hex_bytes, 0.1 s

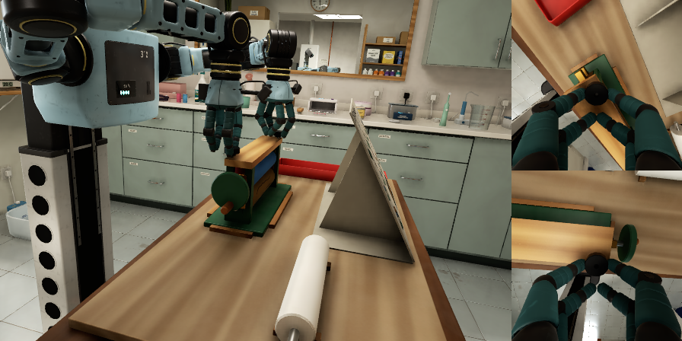R -56 154 690, 1 100 0, -18 0 -98, 25, tips 18 -21 131, 19 20 131, -19 8 127, -19 -8 127. L 58 154 914, 0 100 0, 68 0 -73, 24, tips 18 20 132, 19 -21 131, -19 -7 127, -19 7 127. Base. Camera 340, 2 28 96, 100 -6 0

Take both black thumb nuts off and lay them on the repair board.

8068307FD7FC801571E9980080080080080080080080080080080080080382A7FF7E680756FE9D800800800800800800800800800800800800800800800
